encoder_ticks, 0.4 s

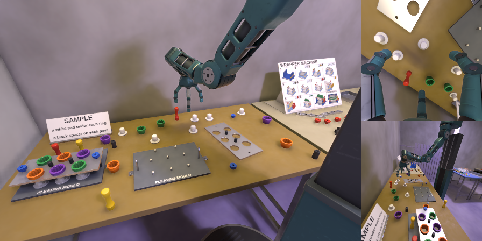R joints -2 30 73 -41 -103 -94, 537 -56 159, 0 0 -100, 7 100 0, 134, tips 0 -79 153, 64 37 153, -64 37 153. Torso joints 812. Base. Camera -123 413 511, 74 -47 -49, -55 -83 -3
2029,2385,2874,1584,873,984,134,0,-79,153,64,37,153,-64,37,153,812,0,0,2048

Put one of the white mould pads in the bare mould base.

1951,2241,3156,1590,886,752,117,0,-72,154,56,31,154,-56,31,154,812,0,0,2048
